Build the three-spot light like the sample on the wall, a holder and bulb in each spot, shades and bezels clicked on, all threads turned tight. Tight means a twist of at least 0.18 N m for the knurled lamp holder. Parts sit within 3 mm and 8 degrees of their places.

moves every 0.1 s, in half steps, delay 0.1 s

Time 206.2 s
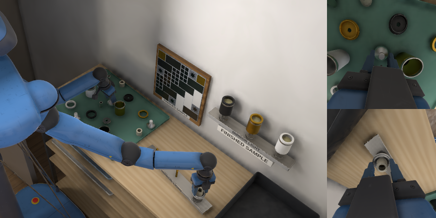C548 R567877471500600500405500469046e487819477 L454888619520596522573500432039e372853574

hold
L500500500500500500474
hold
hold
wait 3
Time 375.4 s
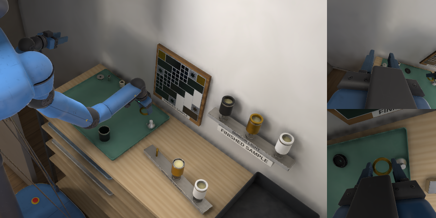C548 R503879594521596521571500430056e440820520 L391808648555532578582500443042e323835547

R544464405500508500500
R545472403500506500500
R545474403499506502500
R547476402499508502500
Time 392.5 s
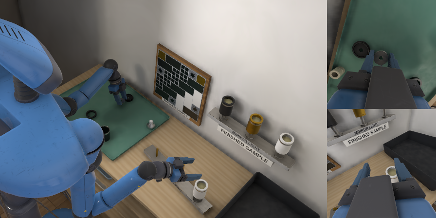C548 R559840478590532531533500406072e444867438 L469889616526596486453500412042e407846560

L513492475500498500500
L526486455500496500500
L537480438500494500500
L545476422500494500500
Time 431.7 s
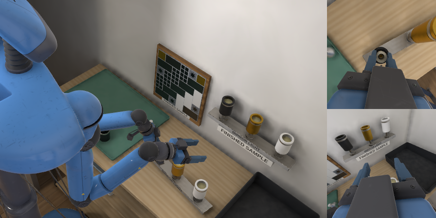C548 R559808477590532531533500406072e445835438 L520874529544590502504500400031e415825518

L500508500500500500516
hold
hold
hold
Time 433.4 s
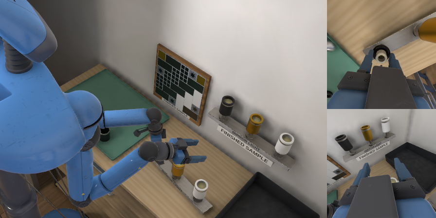C548 R559808477590532531533500406072e444835438 L520876529512599500504500400047e433812520

L497498501499494513500
L498498499500460507500
L498500499501422503500
L500500500500404500500
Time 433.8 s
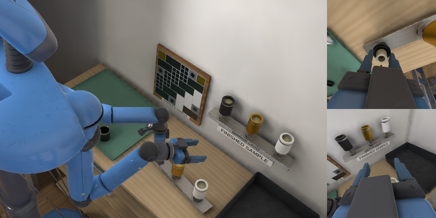C548 R559808478590532531533500406072e444835438 L519876529500600500517500401047e441804520

L500500500501402498500
L500500500501402498500
L498500499500402500500
L500500500500400500500
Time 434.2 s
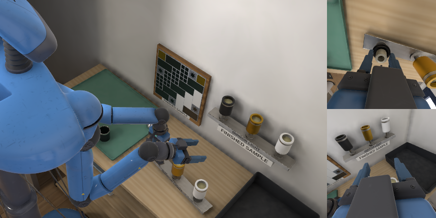C548 R559808477590532531533500406072e444835438 L519876529500600500578500438047e441804520

L500498500500400500500
L500498500500402500500
L499500502500402500500
L499500502500402500500
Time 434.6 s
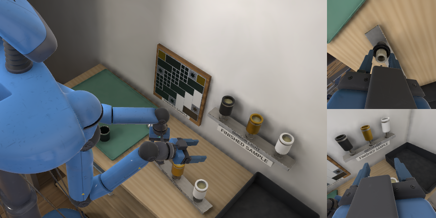C548 R559808477590532531533500406072e444835438 L519876529500600500600500508047e441804520

L500500500500402500500
L500498500501400498500
L500498500501402498500
L498500499500402500500
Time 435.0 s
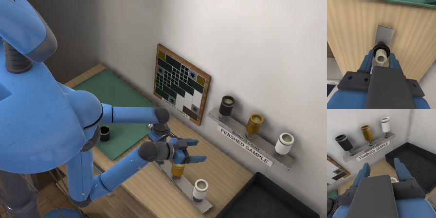C548 R559808477590532531533500406072e444835438 L519876529500600501567500574047e441804520

L498500499500408500500
L500500500500442500500
hold
hold
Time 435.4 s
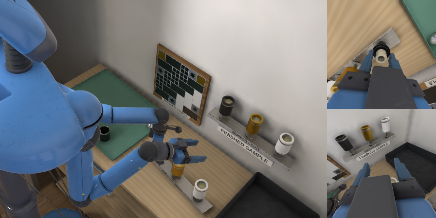C548 R559808477590532531533500406072e444835438 L519876529500600500512500599047e441804520

L500498500500500500472
hold
hold
hold
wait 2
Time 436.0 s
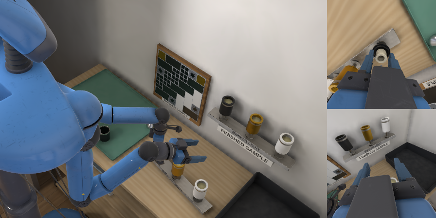C548 R559808477590532531533500406072e444835438 L519876529500600500511500599037e441804520

hold
hold
L500500500500508500500
L500500500500546500500
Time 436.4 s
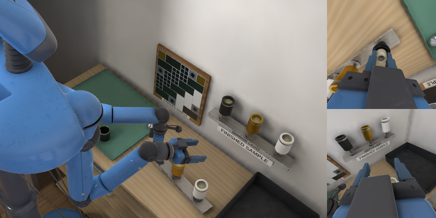C548 R559808477590532531533500406072e444835438 L519876529500600500511500599030e441804520

L500500500500588500500
L500500500500606500500
L500500500500608500500
L500500500500610500500
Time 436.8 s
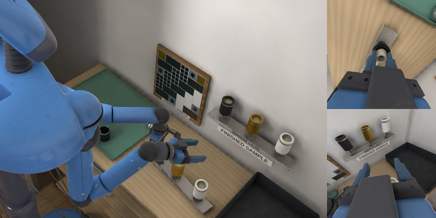C548 R559808477590532531533500406072e444835438 L519876529500600500561500579030e441804520

L500500500500610500500
L500500500500610500500
L500500500500610500500
L500500500500610500500
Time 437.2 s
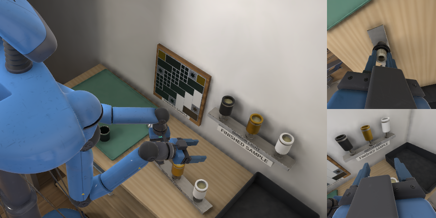C548 R559808477590532531533500406072e444835438 L519876529500600500600500508030e441804520

L500500500500610500500
L500500500500610500500
L500500500500610500500
L500498500500610500500
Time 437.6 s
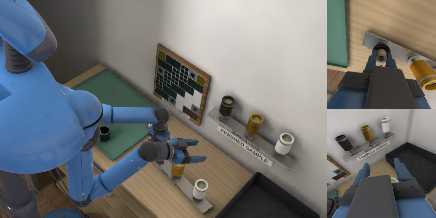C548 R559808477590532531533500406072e444835438 L519876529500600500573500432030e441804520

L500498500500610500500
L500498500500608500500
L500498500500610500500
L498498499500610500500
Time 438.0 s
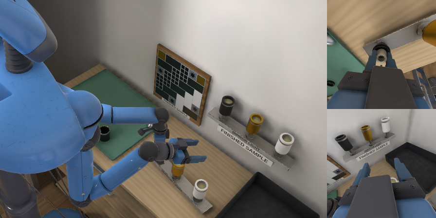C548 R559808477590532531533500406072e444835438 L519876529500600500499500400030e441805520

L498498499500610500500
L498498499500610500500
L498498499500610500500
L500498500500610500500
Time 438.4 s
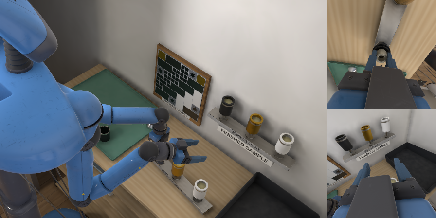C548 R560809478590532531533500406072e444835438 L519876529500600500425500434030e440805520

L500498500500610500500
L500498500500610500500
L500498500500610500500
L498496499500608500500
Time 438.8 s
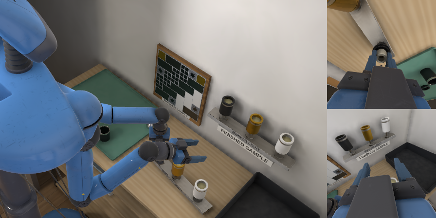C548 R559808477590532531533500406072e444835438 L519876529500600500401500511030e441804520

L498496499500608500500
L500496500500610500500
L500496500500604500513
L500496500500564500500
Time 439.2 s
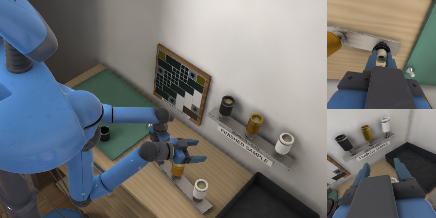C548 R560809478590532531533500406072e444835438 L519876529500600500440500580030e441804520

L500496500500522500500
hold
hold
hold
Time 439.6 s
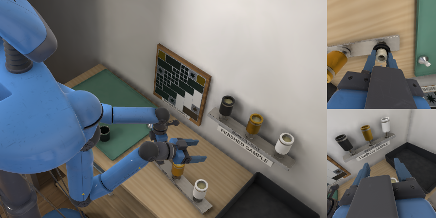C548 R559808478590532531533500406072e444835438 L520875529500600500466500594041e441804520

hold
hold
hold
L498500499500456500500
L498500499500414500500
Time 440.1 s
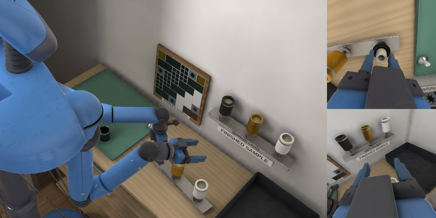C548 R559808477590532531533500406072e444835438 L519875529500600500461500592043e441804520

L500500500500398500500
L499500502500396500500
L500498500500396500500
L498500499500398500500
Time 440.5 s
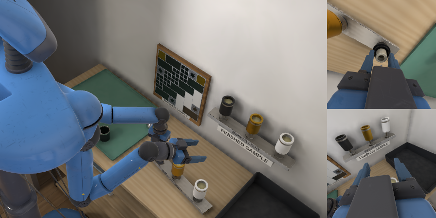C548 R559808477590532531533500406072e444835438 L519876529500600500408500539043e441804520

L500500500500398500500
L500500500500396500500
L500498500500396500500
L498500499499398502500
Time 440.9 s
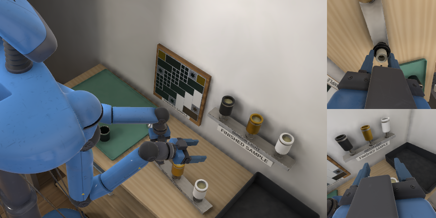C548 R559808477590532531533500406072e444835438 L519876529500600500407500463043e441804520

L500500500500396500500
L500498500500396500500
L498500499500396500500
L500500500500396500500
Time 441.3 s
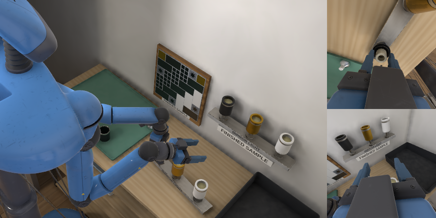C548 R559808477590532531533500406072e444835438 L519876529500600500460500408043e440805520

L500498500500398500500
L500498500500398500500
L500500500500396500500
L500500500500396500500
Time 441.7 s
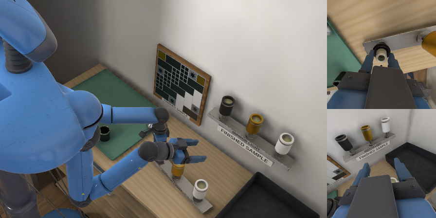C548 R559808477590532531533500406072e444835438 L519876529500600500537500407043e440805520

L500498500500396500500
L500498500500396500500
L500500500500396500500
L500500500500398500500
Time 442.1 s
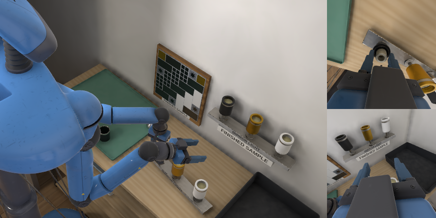C548 R559808477590532531533500406072e444835438 L519875529500600500592500461043e441804520

L500500500500398500500
L500500500500396500500
L498500499500396500500
L498498499500396500500
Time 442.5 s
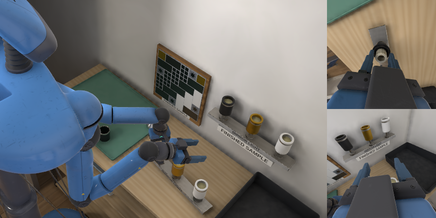C548 R559808477590532531533500406072e444835438 L519876529500600500593500537043e441804520

L499500502500396500500
L499500502500404500500
L500500500500440500500
hold
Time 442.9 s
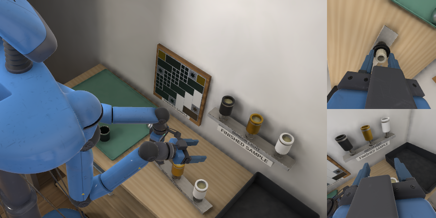C548 R559808477590532531533500406072e444835438 L519876529500600500545500589043e441804520

hold
L500498500501500498475
hold
hold
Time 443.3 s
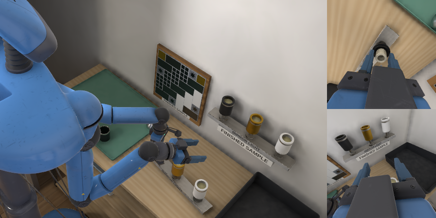C548 R559808477590532531533500406072e444835438 L519876529500600500542499591043e441804520

hold
hold
hold
L500500500500508500500
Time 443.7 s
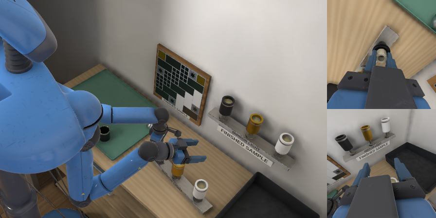C548 R559808477590532531533500406072e444835438 L519876529500600500542499591030e440805520

L500500500500544500500
L500500500500582500500
L500500500500600500500
L500500500500604500500
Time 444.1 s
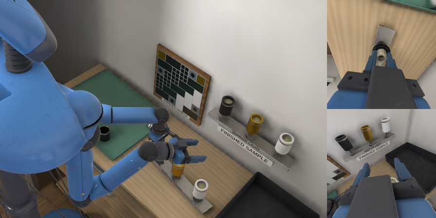C548 R559808477590532531533500406072e444835438 L519876529500600500575499566030e440805520

L500500500500604500500
L500500500500604500500
L500500500500602500500
L500500500500602500500
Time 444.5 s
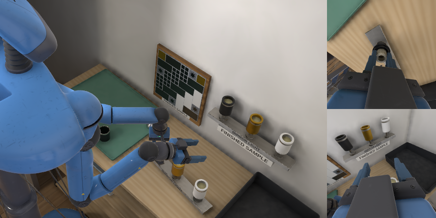C548 R559808477590532531533500406072e444835438 L519876529501600500600499493030e440805520

L500500500500604500500
L498500499500604500500
L498500499500604500500
L498500499500604500500
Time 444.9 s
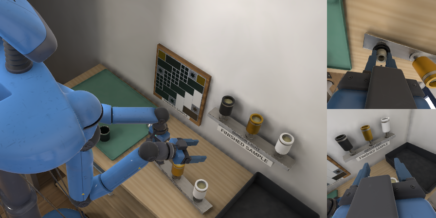C548 R559808477590532531533500406072e444835438 L519876529500600500566499425030e441805520

L498500499500604500500
L498500499500604500500
L498500499500604500500
L498500499500604500500
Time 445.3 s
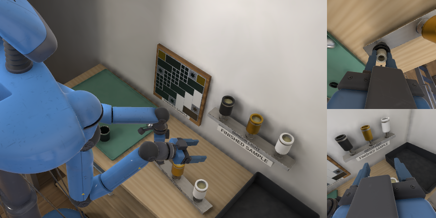C548 R559808477590532531533500406072e444835438 L519876529500600500493500400030e441804520

L498500499500604500500
L500500500500604500500
L500500500500604500500
L500500500500604500500
